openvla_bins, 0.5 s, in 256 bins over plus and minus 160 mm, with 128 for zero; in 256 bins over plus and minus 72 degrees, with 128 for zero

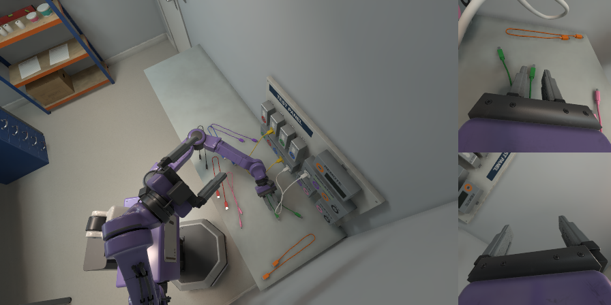R -50 17 504, 64 -65 42, -57 -76 -30, 94. L 223 269 1156, 41 91 5, -91 41 -9, 32. Base. Camera 1235, -12 -45 -89

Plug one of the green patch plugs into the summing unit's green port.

128 128 128 128 128 128 255 143 156 147 128 128 129 78 128 128 128
